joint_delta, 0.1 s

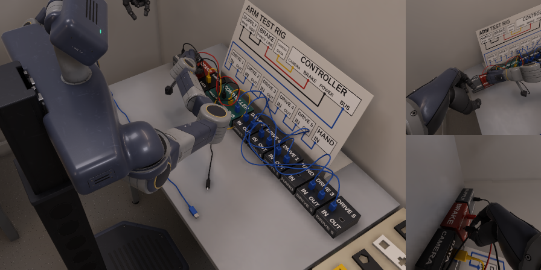R joints -28 70 -83 45 25 -30 -3, 552 322 72, 74 7 -67, -1 100 9, 0, tips 14 36 123, 16 57 124, 7 45 63, -10 43 56, -22 42 51. L joints 95 82 -49 93 103 -94 8, 378 431 312, 0 -35 -94, -100 0 0, 15, tips 15 -26 124, 16 -68 125, 6 -44 74, -10 -40 66, -21 -39 59. Torso joints 537. Base. Camera -115 -774 1117, 35 57 -74, 85 -53 0

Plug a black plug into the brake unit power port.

R503489503499475509519499t506535482i507467482m500499501r500500500l500499500 L499501500499500500500499t499501500i500500500m500500500r500500500l500500500 B500500500
